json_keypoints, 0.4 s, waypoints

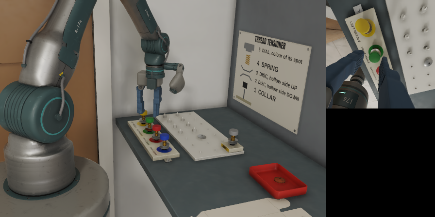R 536 -86 89, -1 0 -100, 9 -100 0, 39. Base. Camera -549 -507 517, 89 32 -33, 34 -94 2
{"arm": {"points": [537.5, -85.7, 208.5, 533.9, -56.5, 88.5, 539.1, -115.7, 88.6]}, "base": [0.0, 0.0, 0.000]}

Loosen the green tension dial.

{"arm": {"points": [537.9, -84.4, 180.2, 534.5, -54.8, 60.3, 539.9, -114.0, 60.2]}, "base": [0.2, 0.0, 0.000]}
